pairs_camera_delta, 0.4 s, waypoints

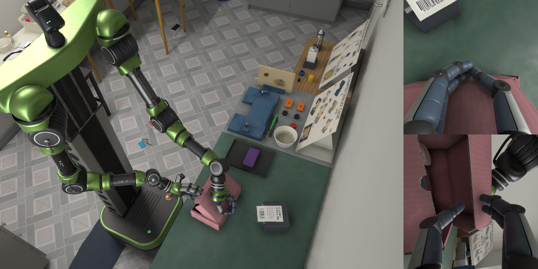R -10 280 1529, 94 15 -30, -15 -62 -77, 29, tips 0 -20 145, 12 24 147, -12 28 147. L 133 356 1527, 45 75 48, -64 65 -41, 0, tips 0 3 144, 12 -5 146, -12 -7 146. Base. Camera 2323, -7 -59 -81

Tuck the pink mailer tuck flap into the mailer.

R: position x=+6 y=+4 z=+0 rotation rx=+0.2 ry=-0.3 rz=+0.3 grip=-18 thumb thumb_x=+0 thumb_y=+0 thumb_z=+0 index index_x=+0 index_y=-5 index_z=+0 middle middle_x=+0 middle_y=-13 middle_z=-2 | L: position x=-1 y=+0 z=+2 rotation rx=+0.0 ry=-0.3 rz=+0.0 thumb thumb_x=+0 thumb_y=-1 thumb_z=-1 index index_x=+0 index_y=+2 index_z=-1 middle middle_x=+0 middle_y=+1 middle_z=-1 | base forward=+0 left=+0 turn_left=+0.0
